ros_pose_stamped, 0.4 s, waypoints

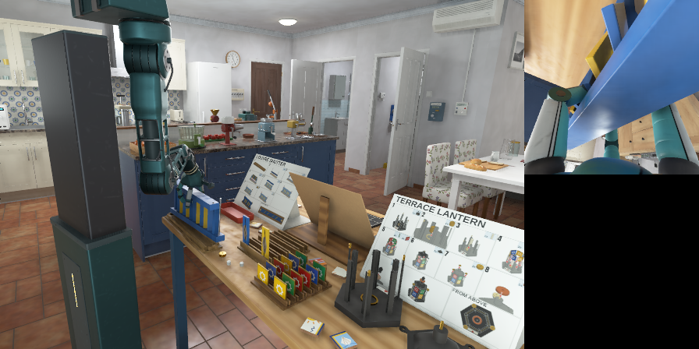R 360 226 133, -1 29 -96, -98 19 7, 34, tips 0 -27 153, 21 12 152, -21 12 153. Base. Camera -419 -825 589, 75 62 -25, 64 -77 2
pose: {position: {x: 0.3603, y: 0.2255, z: 0.1328}, orientation: {x: -0.624, y: 0.767, z: 0.117, w: 0.091}}
gripper: {position: 0.0341}
thumb: {thumb_x: 0.0000, thumb_y: -0.0272, thumb_z: 0.1530}
index: {index_x: 0.0212, index_y: 0.0122, index_z: 0.1524}
middle: {middle_x: -0.0211, middle_y: 0.0122, middle_z: 0.1526}
base: {forward: 0.0000, left: 0.0000, turn_left: 0.000}

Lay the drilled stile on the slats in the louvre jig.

pose: {position: {x: 0.3600, y: 0.2213, z: 0.1329}, orientation: {x: -0.625, y: 0.767, z: 0.116, w: 0.091}}
gripper: {position: 0.0372}
thumb: {thumb_x: 0.0000, thumb_y: -0.0289, thumb_z: 0.1529}
index: {index_x: 0.0225, index_y: 0.0128, index_z: 0.1524}
middle: {middle_x: -0.0221, middle_y: 0.0130, middle_z: 0.1526}
base: {forward: 0.0001, left: 0.0000, turn_left: 0.000}
